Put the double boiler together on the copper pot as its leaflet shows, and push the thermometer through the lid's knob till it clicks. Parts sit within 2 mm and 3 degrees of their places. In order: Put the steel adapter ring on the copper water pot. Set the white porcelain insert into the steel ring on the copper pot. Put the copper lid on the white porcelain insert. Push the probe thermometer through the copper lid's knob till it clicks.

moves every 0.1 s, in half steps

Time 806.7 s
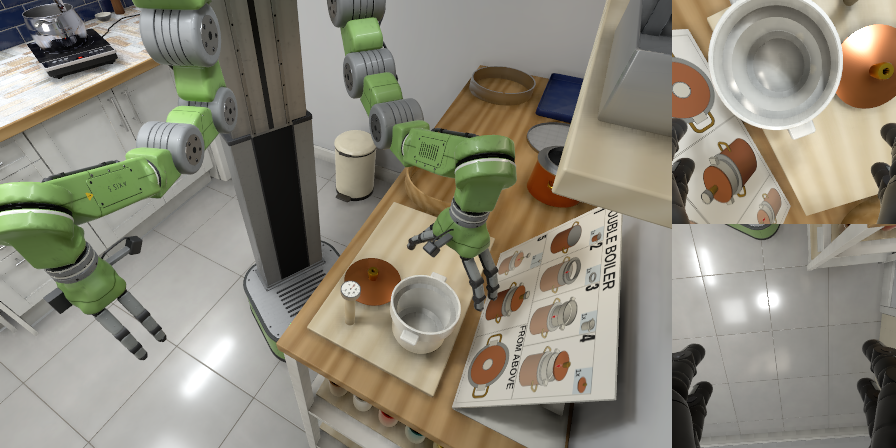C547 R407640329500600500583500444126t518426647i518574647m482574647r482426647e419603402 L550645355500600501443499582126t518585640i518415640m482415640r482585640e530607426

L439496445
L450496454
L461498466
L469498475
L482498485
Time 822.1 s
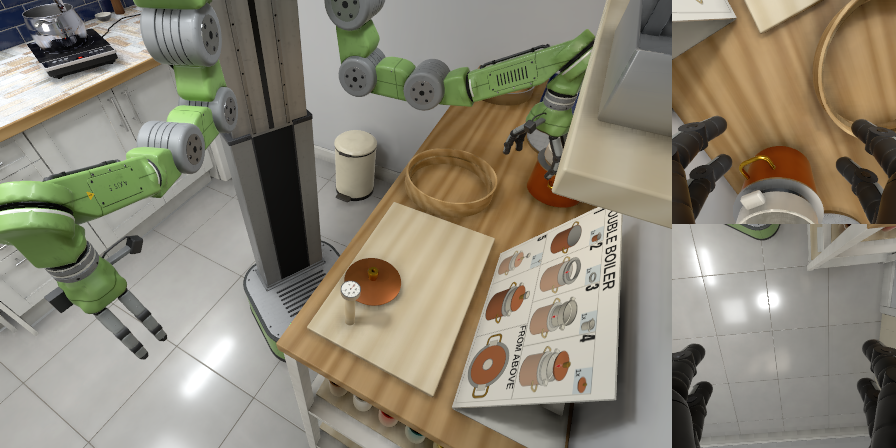C547 R408640329500600500583500444126t518426647i518574647m482574647r482426647e419603401 L617641435502600501447500585100t519562647i518446647m482447647r482554647e554607469

L397506442500504502500t500490500i500512500m500512500r500488500
L397506442500506502500t500491500i500512500m500512500r500489500
L397506442t500491500i500512500m500512500r500488500
L397506442499504504500t500491500i500512500m500512500r500488500
L398508440499504504500t500490500i500511500m500505500r500489500
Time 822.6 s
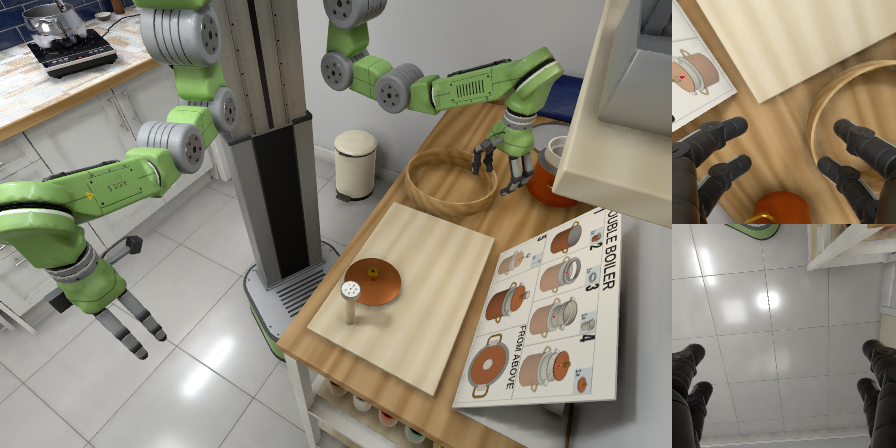C547 R408640329500600500583500444126t518426647i518574647m482574647r482426647e419603401 L590643419501600501450500587068t519547647i518463647m482465647r482537647e538608467

L399508443500506502500t500490500i500505500m500505500r500495500
L397506442500506502500t500490500i500504500m500503500r500496500
L397506442t500489500e460494494
L397506442498504502500t500493499i500514498m500513498r500486498e465498489
L399506445498506502500t500499500i500501500m500501500r500499500e470506483
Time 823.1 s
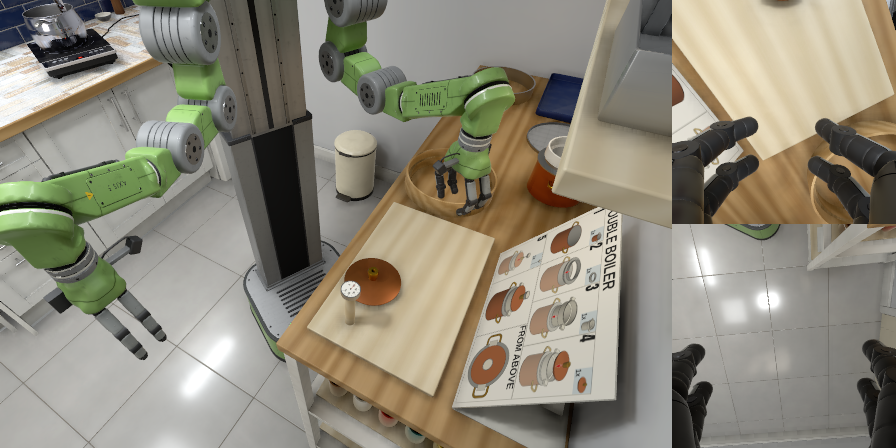C547 R408640329500600500583500444126t518426647i518574647m482574647r482426647e419602401 L564645404501600500454500589043t519533646i518474646m482473646r482527646e527608466

L399508445t500497500i500502500m500502500r500498500e475508478
L401506443500504502500i500494501m500495501r500505501e475502476
L401506443500504502500t500497500r500503500
L401504443498504502500
L399506445498504502500e475500464
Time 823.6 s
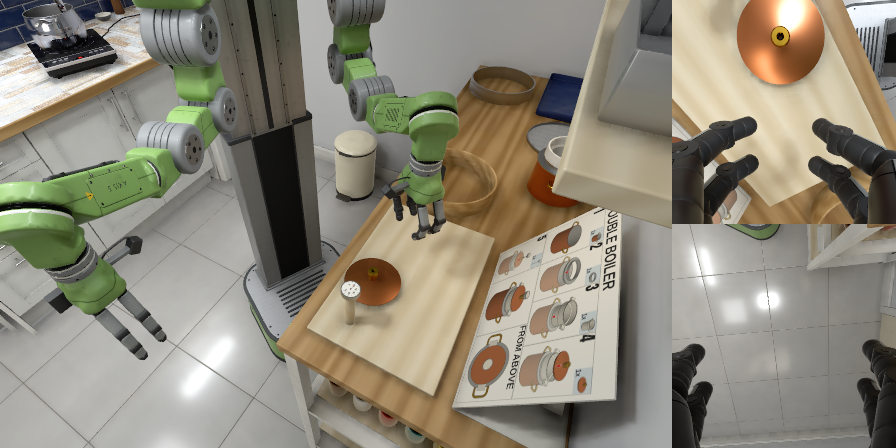C547 R408640329500600500583500444126t518426647i518574647m482574647r482426647e419603401 L538647389501600501457500590046t519531647i518469647m482470647r482530647e520610459

Re500502498 L399506445e473488466
L401506445497502504500e474488460
L409510448e474500460
L431532462
L459554478
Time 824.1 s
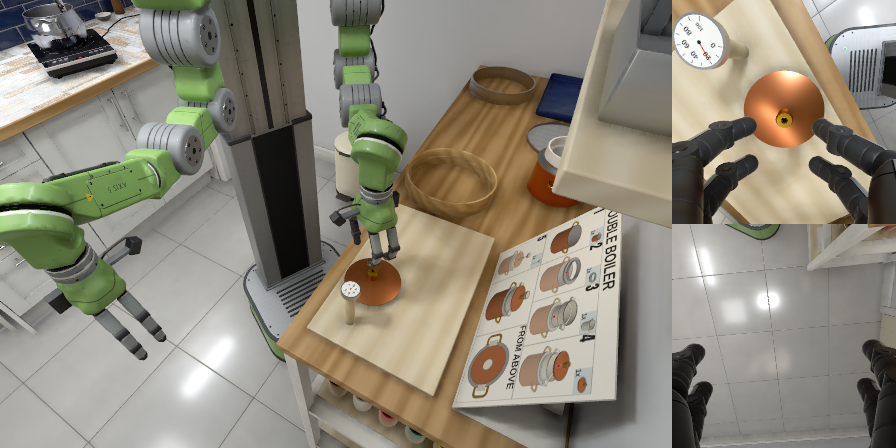C547 R407640329500600500583500444126t518426647i518574647m482574647r482426647e419603401 L515652376500600501458499591046t519531647i518469647m482469647r482531647e513609450

L483564491
L496560501
L503550505
L503536505
L502520502
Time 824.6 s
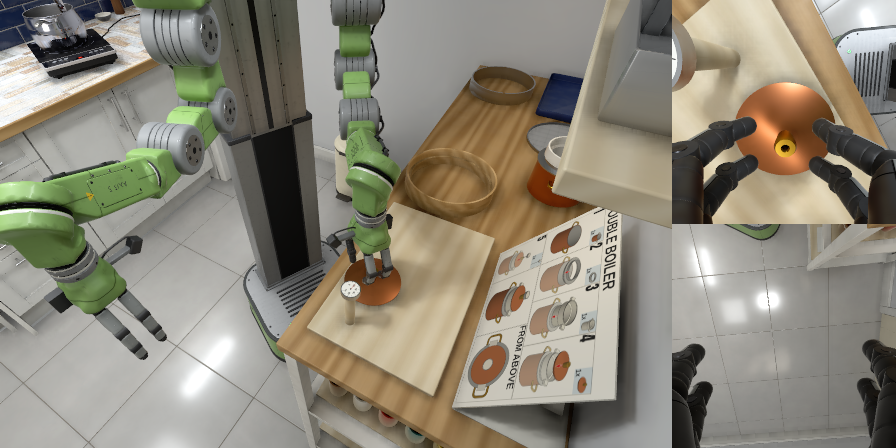C547 R408640329500600500583500444126t518426647i518574647m482574647r482426647e419603401 L514665375500600500458500591046t519531647i518469647m482469647r482531647e512619450

hold
hold
hold
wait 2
L504498503
L506498503
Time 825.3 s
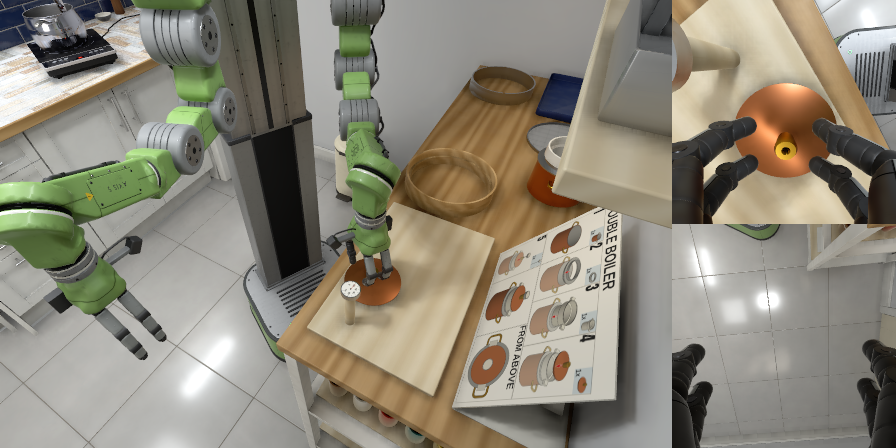C547 R408640329500600500583500444126t518426647i518574647m482574647r482426647e419603401 L514665375500600500458500591046t519531647i518469647m482469647r482531647e512619451

hold
hold
hold
L499512506
L497526508
L497532508
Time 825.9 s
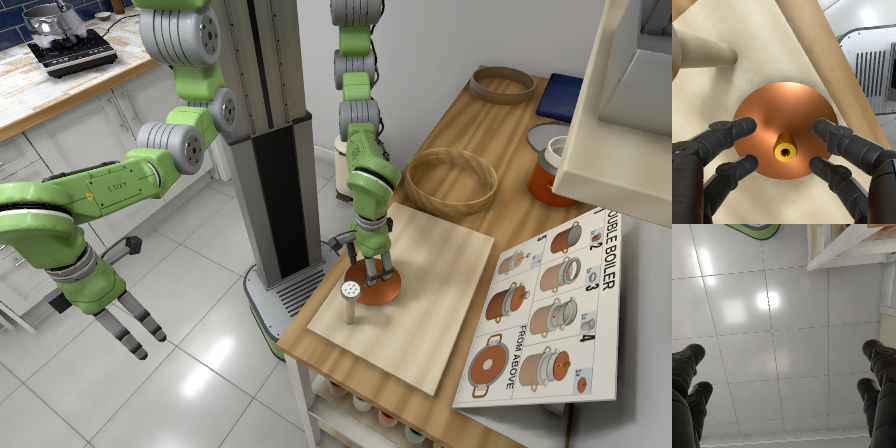C547 R407640329500600500583500444126t518426647i518574647m482574647r482426647e419603401 L514668376500600500459500591046t519531647i518469647m482469647r482531647e512621451

L499530506
L501524504
L501518504
L502510502
hold
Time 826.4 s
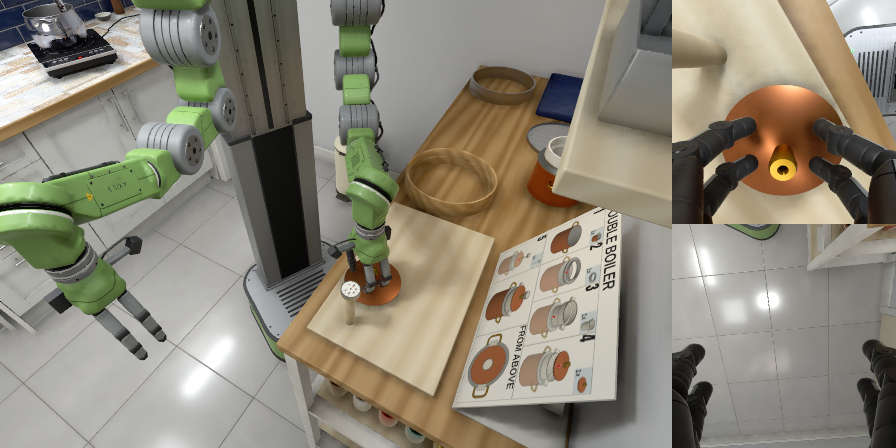C547 R408640329500600500583500444126t518426647i518574647m482574647r482426647e419603401 L514674376500600500459500591046t519531647i518469647m482469647r482531647e512624452

hold
L499498504
Lt500497500i500503500m500503500r500497500
L500500502t500491500i500509500m500509500r500492500
Lt500488500i500512500m500512500r500488500
Lt500488500i500512500m500512500r500488500
Lt500488500i500513500m500513500r500488500
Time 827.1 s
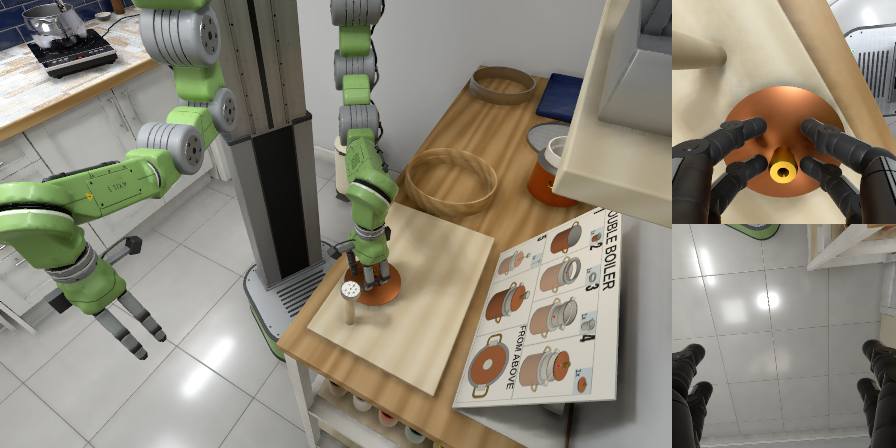C547 R407640329500600500583500444126t518426647i518574647m482574647r482426647e419603401 L514674376500600500459500591024t519519647i518479647m482480647r482521647e512624452

Lt500496498i500506498m500506498r500495498
L501500504t500488494i500518492m500520491r500482492
Lt500481489i500529483m500533481r500467482
Lt500476486i500534477m500541473r500459474
Lm500541472r500459473
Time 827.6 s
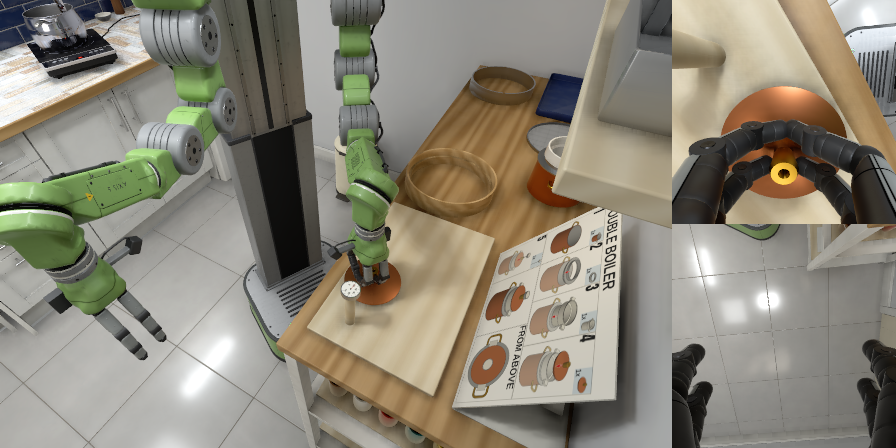C547 R408640329500600500583500444126t518426647i518574647m482574647r482426647e419603401 L514675376500600500458500591000t519506642i518496641m482484646r482516646e512624452

L500494502t500481488i500527481m500541472r500459473
L500486502m500541473
L500478502t500481488
L500468502
L502460502
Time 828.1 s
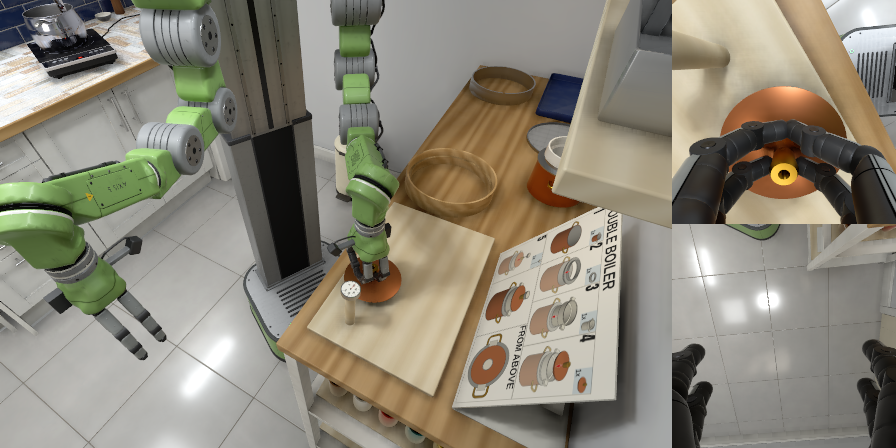C547 R407640329500600500583500444126t518426647i518574647m482574647r482426647e419603401 L514671376499600500459500591000t519506642i518497640m482485645r482516645e512623452

L501460504
L501468504
L500480502
hold
hold
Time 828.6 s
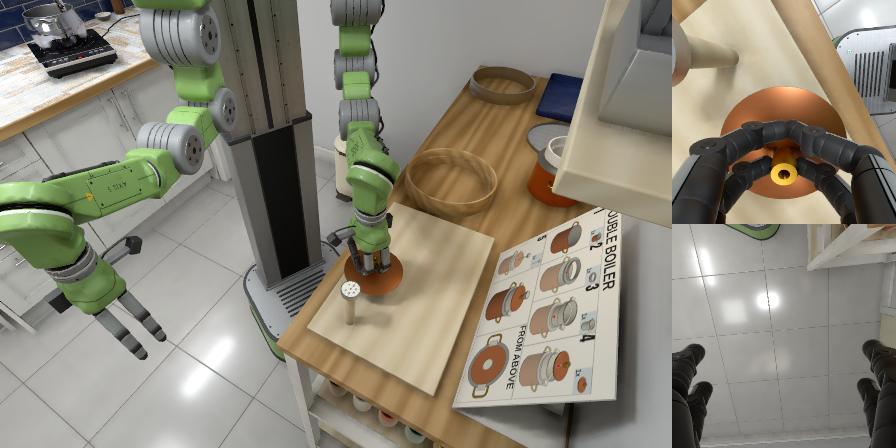C547 R407640329500600500583500444126t518426647i518574647m482574647r482426647e419603401 L514664376500600500458500591000t519506642i518497640m482485645r482516645e512620451

hold
hold
hold
hold
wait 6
L501470504
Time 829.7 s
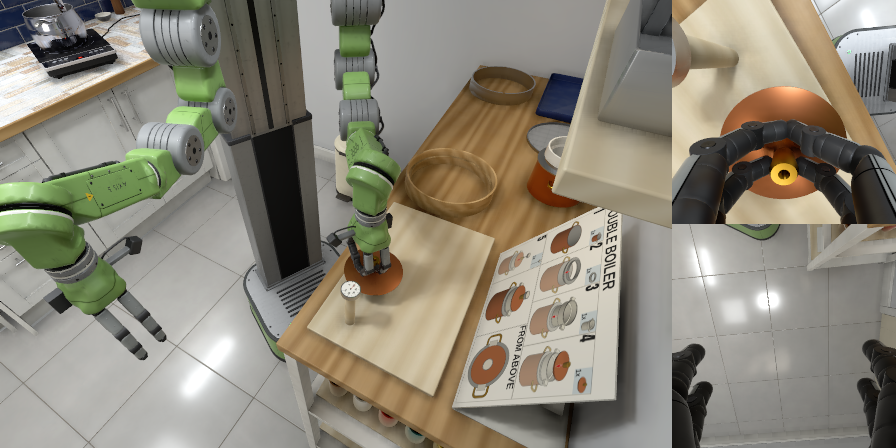C547 R408640329500600500583500444126t518426647i518574647m482574647r482426647e419603401 L514664376499600500458500591000t519506642i518497640m482485645r482516645e512620451

L501440504
L502412502
L505404505
L528414518500498498500
L556438534502494498500
